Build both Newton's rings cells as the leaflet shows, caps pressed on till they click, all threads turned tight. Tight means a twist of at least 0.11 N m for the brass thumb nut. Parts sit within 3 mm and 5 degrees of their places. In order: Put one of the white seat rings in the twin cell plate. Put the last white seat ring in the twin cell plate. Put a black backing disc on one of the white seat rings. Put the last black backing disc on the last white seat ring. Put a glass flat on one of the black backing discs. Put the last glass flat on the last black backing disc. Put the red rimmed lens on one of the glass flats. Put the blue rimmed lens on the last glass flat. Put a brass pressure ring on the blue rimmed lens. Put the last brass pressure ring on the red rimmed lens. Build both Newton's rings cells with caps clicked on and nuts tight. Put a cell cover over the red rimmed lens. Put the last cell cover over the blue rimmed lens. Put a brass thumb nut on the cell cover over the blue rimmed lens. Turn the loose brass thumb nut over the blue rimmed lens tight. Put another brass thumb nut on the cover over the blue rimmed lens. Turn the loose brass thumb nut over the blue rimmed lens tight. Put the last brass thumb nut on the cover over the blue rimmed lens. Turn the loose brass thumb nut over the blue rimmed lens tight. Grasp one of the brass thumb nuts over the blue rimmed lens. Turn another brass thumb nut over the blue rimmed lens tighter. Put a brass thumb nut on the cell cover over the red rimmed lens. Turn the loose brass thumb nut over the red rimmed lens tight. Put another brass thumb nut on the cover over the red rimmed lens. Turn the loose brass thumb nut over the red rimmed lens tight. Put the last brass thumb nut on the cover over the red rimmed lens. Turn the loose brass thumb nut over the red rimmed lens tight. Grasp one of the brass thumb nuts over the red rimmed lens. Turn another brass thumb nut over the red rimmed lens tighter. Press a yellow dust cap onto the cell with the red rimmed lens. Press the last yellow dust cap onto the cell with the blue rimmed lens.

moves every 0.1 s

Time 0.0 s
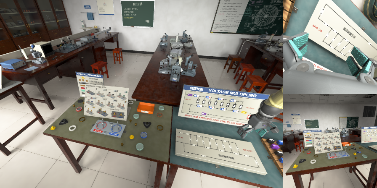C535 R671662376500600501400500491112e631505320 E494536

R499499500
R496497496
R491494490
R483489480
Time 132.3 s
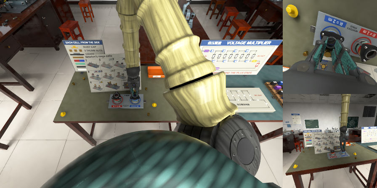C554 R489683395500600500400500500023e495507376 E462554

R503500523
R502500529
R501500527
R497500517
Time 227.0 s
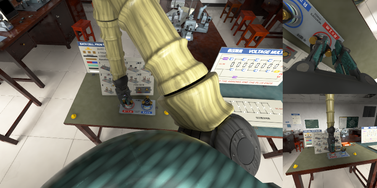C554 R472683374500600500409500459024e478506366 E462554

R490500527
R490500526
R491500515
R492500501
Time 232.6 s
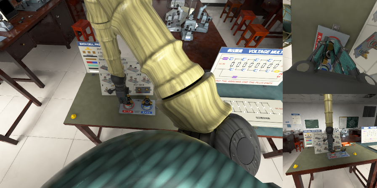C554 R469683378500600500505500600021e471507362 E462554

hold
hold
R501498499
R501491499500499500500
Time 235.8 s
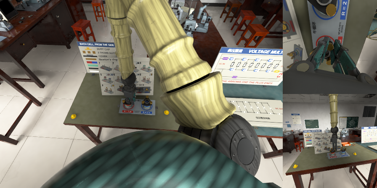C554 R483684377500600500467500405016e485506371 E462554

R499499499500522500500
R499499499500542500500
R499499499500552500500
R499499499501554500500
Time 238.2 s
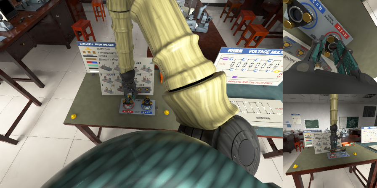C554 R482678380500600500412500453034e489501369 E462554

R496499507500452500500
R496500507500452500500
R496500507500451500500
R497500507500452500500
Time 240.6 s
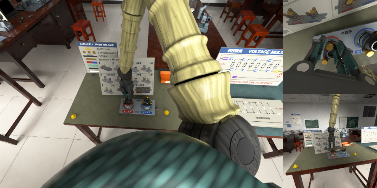C554 R477684389500600499585499447034e505509382 E462554

R499500500500468500466
R500500500500477500500
R500500500500492500500
hold
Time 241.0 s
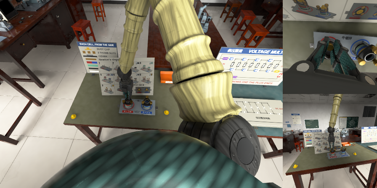C554 R477684389501600500596499473016e510511384 E462554

R499500499500503500500
R499500499500521500500
R499500499501540500500
R499500499501548500500
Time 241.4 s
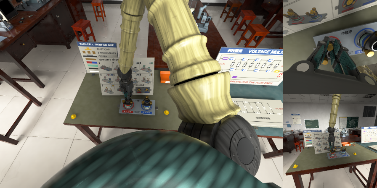C554 R477684389500600500578500437016e504509382 E462554

R499500499501549500500
R499500499500549500500
R499500499500549499500
R499500499500550499500
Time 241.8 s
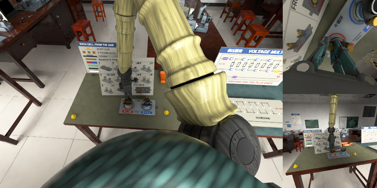C554 R477684389500600500514500401016e495508377 E462554

R499500499500550499500
R499500499500549500500
R499499499500550500500
R499499499500550499500
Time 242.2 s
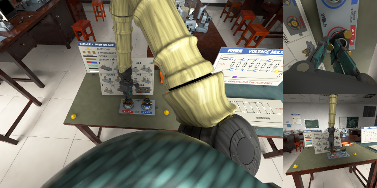C554 R477684389500600500443500418017e491507375 E462554

R499499499500550499500
R499500499500550500500
R499500499500550500500
R499500499500550500500
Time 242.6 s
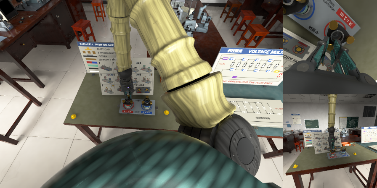C554 R477684389500600500402500479017e487507373 E462554

R499500499500550500500
R499499499500550500500
R499499499500550500500
R499500499500549499500
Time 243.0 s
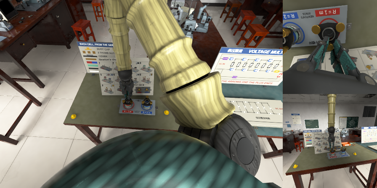C554 R477684389500600500414500551017e484507371 E462554

R499500499500549499500
R499500499500550500500
R499499499500546500500
R499499499500529500500
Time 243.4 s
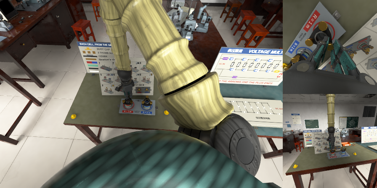C554 R477684389500600500466500594017e480508369 E462554

hold
R499500499500502500500
hold
hold
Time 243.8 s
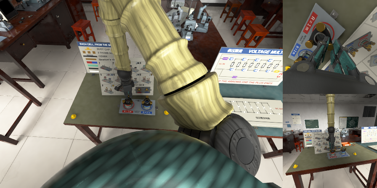C554 R477684389500600500471500596016e479508368 E462554

R499499499500499500518
hold
hold
R500500500
R500499500
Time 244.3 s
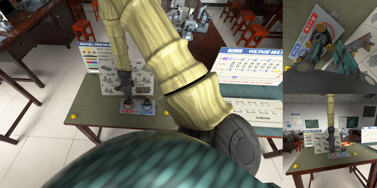C554 R477684389500600500470500595034e479508368 E462554

R500492500
R498483499500499500500
R490476496500492500500
R480475493500484500500
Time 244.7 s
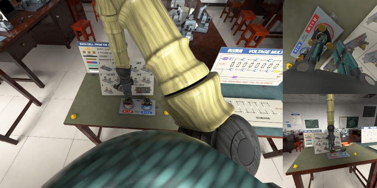C554 R475677389500600500465500594034e477502363 E462554

R469487490500476500500
R461501488500470500500
R458507487499467500500
R458507487500467500500
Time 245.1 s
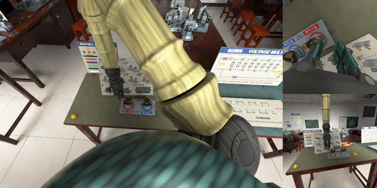C554 R459675384500600500429500570034e468501355 E462554

R459506486500467500500
R458505486500467501500
R459506487500467501500
R459507487500467500500
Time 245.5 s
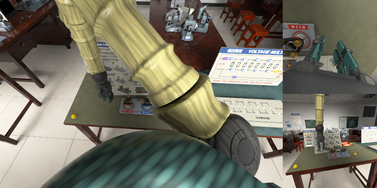C554 R443677379500600500406500533034e458505349 E462554

R458506487500467500500
R458506487500467501500e488510494
R459506487499468501500
R459506487499468500500
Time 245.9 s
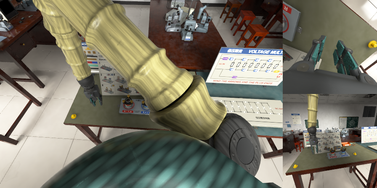C554 R422681372500600500403500476034e451510344 E462554

R458506487500467500500
R457506486500467501500
R458506486500467501500
R459506487500467501500
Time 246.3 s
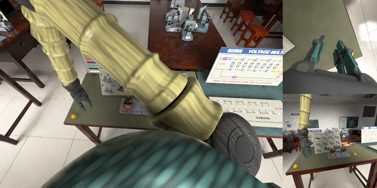C554 R404683366500600500427500432034e445516341 E462554

R459507487500467501500
R459507487500468500500
R461506488500469500500
R464505488500471501500
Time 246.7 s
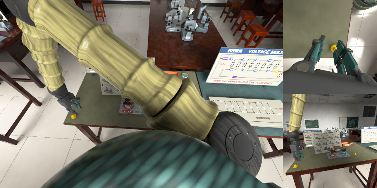C554 R386686361501600500469500405034e441524340 E462554

R472504491500478501500
R481502494500485501500
R491501497500493501500
hold
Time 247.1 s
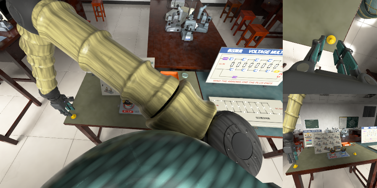C554 R377688358500600500493500400034e439529341 E462554

R500500500500500500500
hold
hold
R500504499
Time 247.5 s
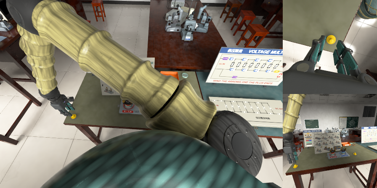C554 R377688358500600500493500400034e439529341 E462554

R501510498
R502518497
R502522497
R501519498
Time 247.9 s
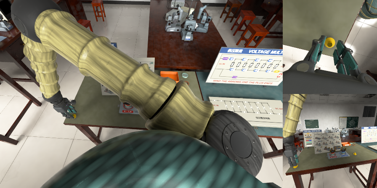C554 R377696357500600500493500400034e437534341 E462554

R500512500
R501506499
hold
hold
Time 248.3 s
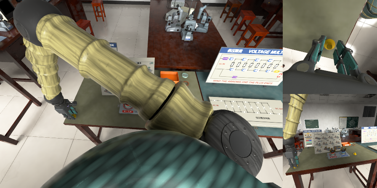C554 R377698357500600500493500400034e436537341 E462554

R500500500500500500466
hold
hold
hold
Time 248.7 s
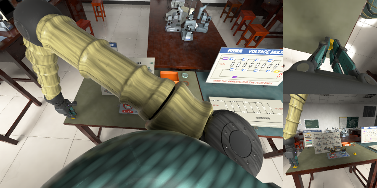C554 R377698357500600500493500400011e436537341 E462554

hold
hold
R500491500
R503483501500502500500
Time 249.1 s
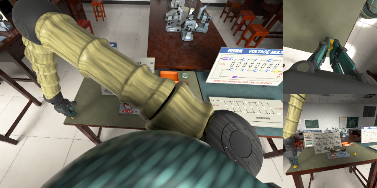C554 R377696357500600500492500400011e437536340 E462554

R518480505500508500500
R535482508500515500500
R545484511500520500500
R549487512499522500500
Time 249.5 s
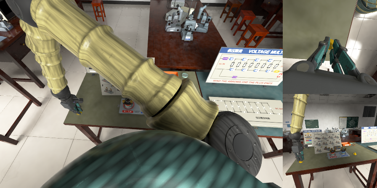C554 R393688361499600500469500405012e441524341 E462554

R550489512499523499500
R550489512500523499500
R551488512500523499500
R550488513500523499500
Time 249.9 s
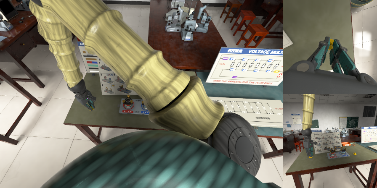C554 R416683366499600500437500422011e449514345 E462554

R550489513500522499500
R550489512500522500500
R549488512500523500500
R550488512500523499500
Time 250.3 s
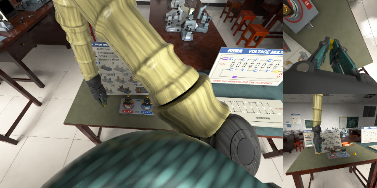C554 R438678372499600500414499449011e459505350 E462554

R550488512500523499500
R550489512500522499500
R550489512500522499500
R549490512500522500500
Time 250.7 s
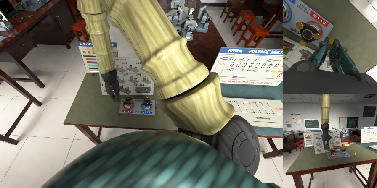C554 R460674377499600500402499481011e472499357 E462554

R548494511500522500500
R544499510500520499500
R529506508500513499500
R513511503500507499500
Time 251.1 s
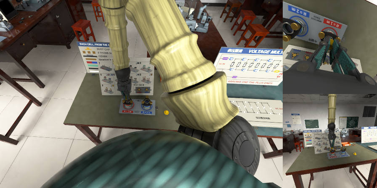C554 R476674381499600500400499506011e484497364 E462554

R504509501
hold
hold
hold
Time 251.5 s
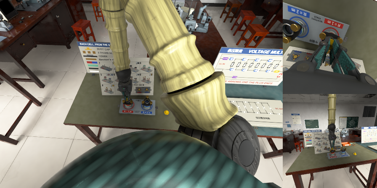C554 R477676381500600500400500507011e484499366 E462554

R500504499
R500508499
R500509500
R500508500
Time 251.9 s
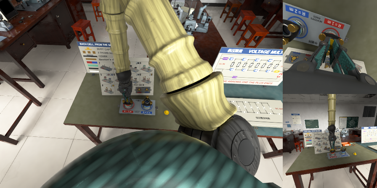C554 R477679381500600500400500507011e484502367 E462554

R500507499
R500506499
hold
R500501500
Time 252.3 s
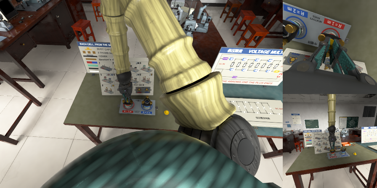C554 R477681381500600500400500507011e483504368 E462554

hold
hold
R500504500
R500507500
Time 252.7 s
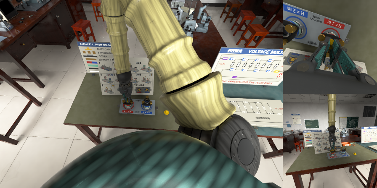C554 R477681381500600500400500507011e483504369 E462554

R500509500
R500511499
hold
hold
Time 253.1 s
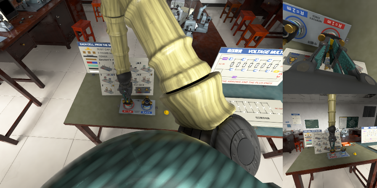C553 R477682382500600501400500507011e483505369 E462554

R500508499
R500504499
R500501499
R500498499
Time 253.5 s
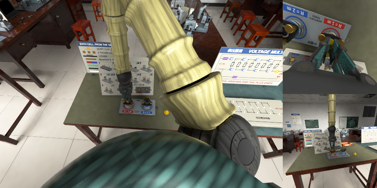C554 R477681381500600501400500507011e483504368 E462554

hold
hold
R500497499500500500515
hold
hold
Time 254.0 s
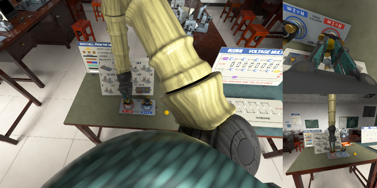C554 R477681381499600501400499507026e484504368 E462554

hold
R500497500
R500489500
R510485498500500500508
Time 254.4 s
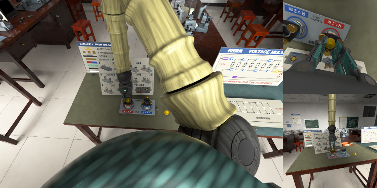C554 R477679381500600500400500507026e484502367 E462554

R526486493
R540492490
R547497490
R550500489
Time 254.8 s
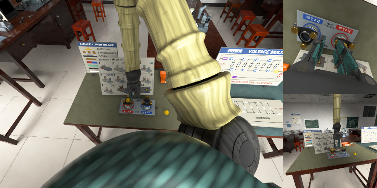C554 R493675377499600501400499507034e496497371 E462554

R550501488
R549500487
R550500487
R550500488
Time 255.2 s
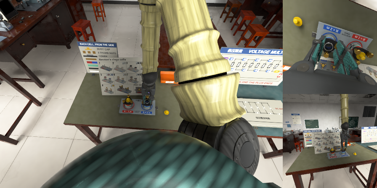C554 R515675372499600501400499507034e515497377 E462554

R550501489
R550501488
R549503488
R544511490
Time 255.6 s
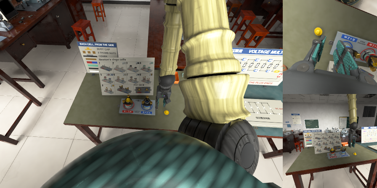C554 R537676367499600501400499507034e535499382 E462554

R535523492e525528517
R523528495e513534518
R510524498e504528515
R502515499e499517509
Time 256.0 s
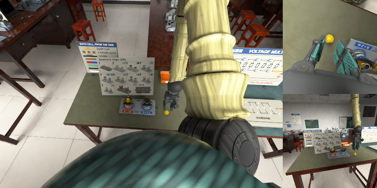C554 R548686364500600500400500507034e544511388 E462554

Re498507503
R499500498500500500500
hold
R500500500
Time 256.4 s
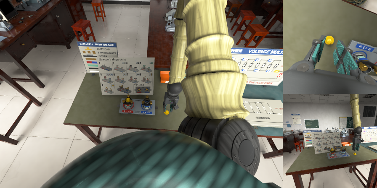C554 R548688365500600500400500507034e544512390 E462554

R500503501
R500507500
R500513500
R501520501
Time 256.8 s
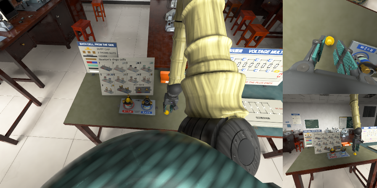C554 R548691365500600500400500507034e544516391 E462554

R501521500
R500516500
R500509500
hold
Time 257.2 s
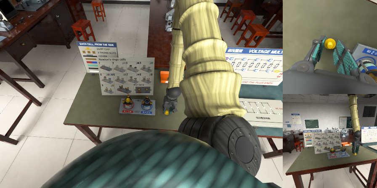C554 R549698365500600500400500507034e544524394 E462554

hold
R499499499500500500466
hold
R500500500
